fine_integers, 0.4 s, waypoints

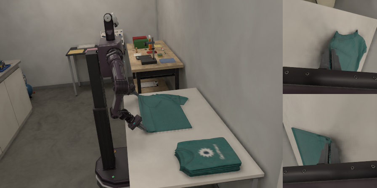R 236 -344 37, 70 0 -71, -71 0 -70, 3. L 235 294 39, 71 0 -71, 71 -1 71, 3. Base. Camera 130 -1911 1048, 6 91 -41, 99 -10 -7
23559,-34359,3728,-17641,17611,-7267,337,23540,29394,3863,17659,17524,7313,313,0,0,0

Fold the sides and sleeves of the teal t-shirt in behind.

22420,-34346,2782,-17653,17638,-7276,0,22404,29392,2910,17674,17539,7307,0,0,0,-1
